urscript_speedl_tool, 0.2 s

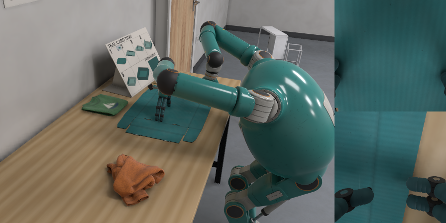R 201 703 1350, -13 99 4, 98 13 -12, 36, tips 0 -28 130, 12 26 130, -12 26 130. L 10 731 1322, -1 100 0, 31 0 95, 126, tips 0 75 146, 12 -74 147, -12 -74 147. Base. Camera 1548, 2 48 87, 100 -3 0

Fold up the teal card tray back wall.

speedl(in_tool([0.087, 0.009, -0.029, -0.06, -0.06, -0.60]), a=5) # right
rq_move(182) # right
set_thumb([0.000, 0.000, 0.000]) # right
set_index([0.000, 0.000, 0.000]) # right
set_middle([0.000, 0.000, 0.000]) # right
speedl(in_tool([0.000, 0.000, 0.000, 0.00, 0.00, 0.00]), a=5) # left
rq_move(19) # left
set_thumb([0.000, 0.000, 0.000]) # left
set_index([0.000, 0.000, 0.000]) # left
set_middle([0.000, 0.000, 0.000]) # left
set_base([0.000, 0.000, 0.00])
